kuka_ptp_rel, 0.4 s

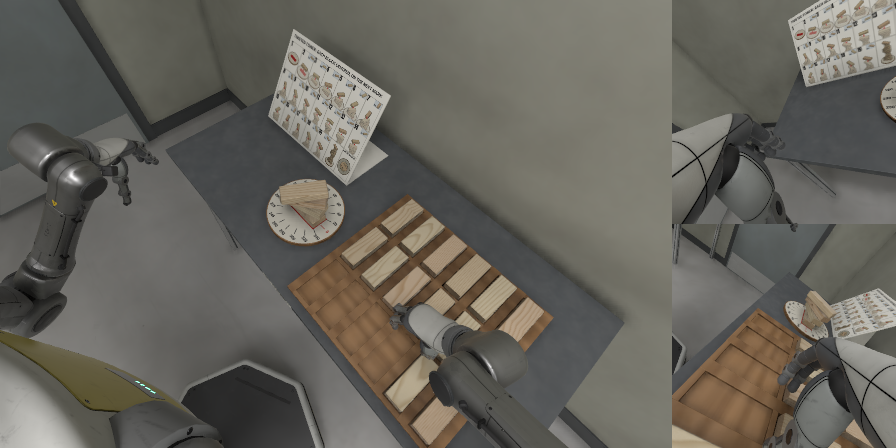R joints 9 89 -53 129 69 -20 -15, 395 -369 824, 1 1 -100, 53 85 1, 62, tips 12 12 134, 26 90 136, 7 90 135, -11 44 71. L joints 6 23 -6 140 8 -109 33, 476 335 949, -1 0 -100, -97 -26 1, 104, tips 9 10 133, 25 -112 135, 6 -113 135, -11 -113 131. Torso joints 768. Base. Camera 175 -276 1587, 48 19 -86, 37 -93 1

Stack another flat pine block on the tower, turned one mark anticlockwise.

R: PTP_REL {A1 -1.85, A2 3.65, A3 -6.24, A4 -1.54, A5 13.24, A6 6.85, A7 -19.99}
R: GRIP(62.2)
L: PTP_REL {A1 0.02, A2 0.00, A3 0.00, A4 -0.08, A5 0.01, A6 0.05, A7 -0.01}
